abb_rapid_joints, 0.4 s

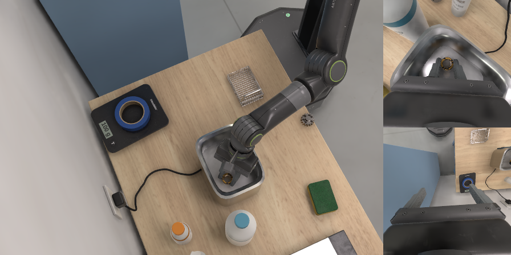R joints 119 -6 6 26 -116 32, 613 73 523, 0 0 -100, 0 100 0, 110. L joints 31 44 58 -150 71 20, 628 605 96, 39 26 -89, 55 -84 0, 30. Torso joints 860. Camera 776 901 1480, -8 -33 -94, -92 40 -6
T_ROB_R: MoveAbsJ [119.1,-6.4,5.6,26.2,-115.6,31.7], vmax, fine, tool0;
T_ROB_R: g_MoveTo 110.0;
T_ROB_L: MoveAbsJ [31.4,44.4,58.4,-150.2,70.7,20.0], vmax, fine, tool0;
T_ROB_L: g_MoveTo 30.1;
Set_torso [859.8];

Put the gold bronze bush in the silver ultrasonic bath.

T_ROB_R: MoveAbsJ [118.4,-6.5,6.8,26.1,-116.2,32.1], vmax, fine, tool0;
T_ROB_L: MoveAbsJ [31.6,44.2,57.4,-150.3,70.0,19.6], vmax, fine, tool0;
T_ROB_L: g_MoveTo 42.1;
